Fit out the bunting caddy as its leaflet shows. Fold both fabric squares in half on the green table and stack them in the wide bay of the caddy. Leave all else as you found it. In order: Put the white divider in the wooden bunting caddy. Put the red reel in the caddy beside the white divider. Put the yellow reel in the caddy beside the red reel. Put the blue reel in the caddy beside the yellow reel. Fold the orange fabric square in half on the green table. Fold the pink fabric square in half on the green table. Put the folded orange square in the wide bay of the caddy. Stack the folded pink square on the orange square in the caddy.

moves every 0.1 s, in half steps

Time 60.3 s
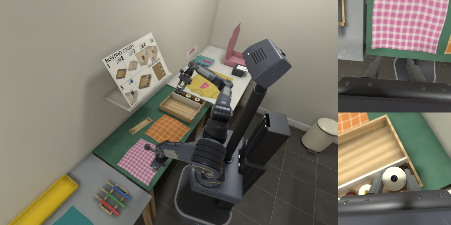C546 R528741550454582465440500580043e615708522 L489736370482598511553500585055e534623322

R500530498500500500500e499524498
R502544499
R500554498
R500550498
R500540498
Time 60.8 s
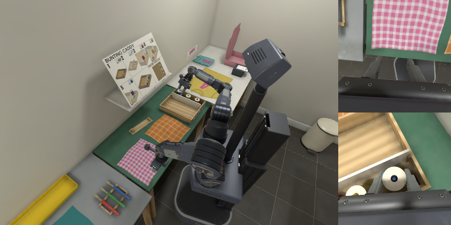C546 R528754550454582465440500580043e615715521 L489736370482598511553500585055e534623322

R500528498
R502514499
R502504499
hold
hold
R500502498500500500519
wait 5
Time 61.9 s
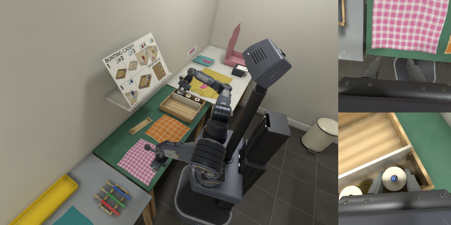C546 R528757550454582465440500580043e615716521 L489737370482598511553500585055e534623322

hold
hold
hold
hold
R503482497e502496500
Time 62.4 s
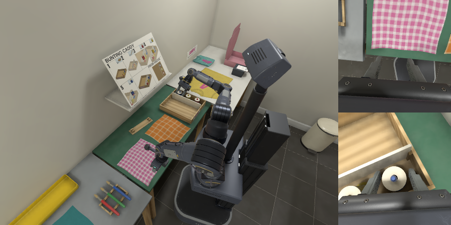C546 R528757550454582465440500580062e615717521 L489736370482598511553500585055e534623322

R503460497e499486504
R500440498e499474506
R500432498e496468507
R498440493500502500493
R495454486500506500500
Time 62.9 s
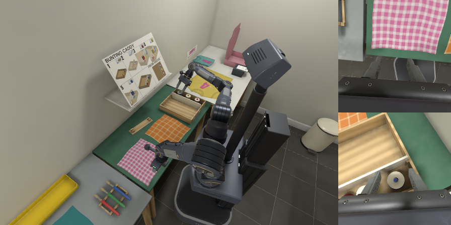C546 R528743550454582466441500581062e615710522 L488736370482598511553500585055e534623322

R486470472500514498500
R473478450500524498500
R463484435500530498500e523496491
R456490427500534498500e516496494
R450496421500536498500e511490497 L508502510
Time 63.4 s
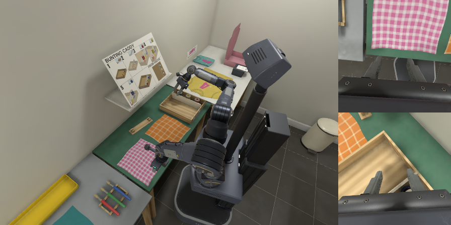C546 R519739535449583479463500593055e620707521 L489736370482598511553500585055e534623322

R450500421499536498500e500480502 L519504532
R449504425499536498500e486478507 L532508555500502500500
R448506427500536498500 L541510576500504500500
R448510427499536498500 L547512586
R448510427498536500500e444472519 L549512591502504500500
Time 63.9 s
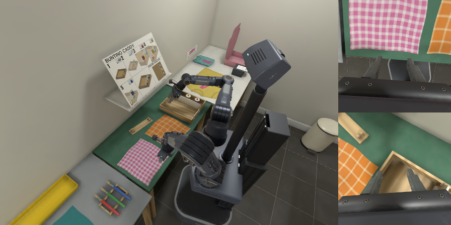C546 R504741515447585497496501600055e615699523 L498739389482598511555501583055e526624330

R448514427498536500500e427480519 L551514593
R448516429499536498500e413484519 L549514591500504498500
R450518428500536498500e397490516 L550514589500504498500
R452518426500538498500e388498511 L549512591
R455520425499538498500e376504502 L551514591502504500500
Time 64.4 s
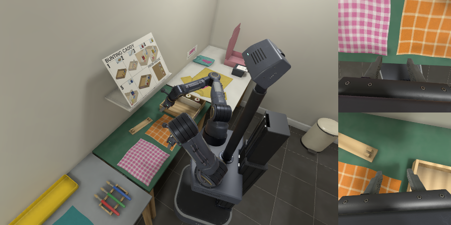C546 R490746496450585515529501596055e590696527 L511743414483598511558501582055e516627353

R455522425499538498500e368508492 L549516593
R463520427500534498500e371512480 L546520590502504500500
R472518431500530498500e388516476 L540524586
R482514442499526498500 L532528576
R487512453499522498500 L525528564
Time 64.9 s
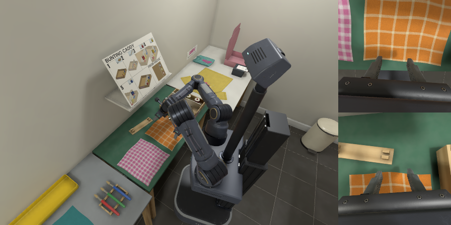C546 R482752478458587527555500584055e559699522 L522750437483598512560500580055e516633379

R492506467500514500500 L518520544
R495502478500508500500 L513514530
R499500489 L506508516500500500500
L503502505
R501498496500500500500
